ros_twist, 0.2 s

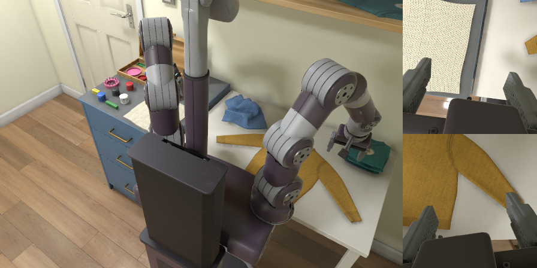R 375 -327 1001, 32 2 -95, 7 -100 0, 88. L 373 381 1015, 34 -2 -94, -8 -100 0, 94. Base. Camera -496 -272 1751, 63 37 -68, 51 -86 0

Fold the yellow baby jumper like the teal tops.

right_twist: {linear: {x: 0.006, y: 0.211, z: -0.057}, angular: {x: 0.03, y: 0.18, z: -0.11}}
right_gripper: {position: 0.085}
left_twist: {linear: {x: 0.001, y: 0.003, z: -0.002}, angular: {x: 0.00, y: 0.00, z: 0.00}}
left_gripper: {position: 0.094}
cmd_vel: {linear: {x: 0.000, y: 0.000}, angular: {z: 0.00}}
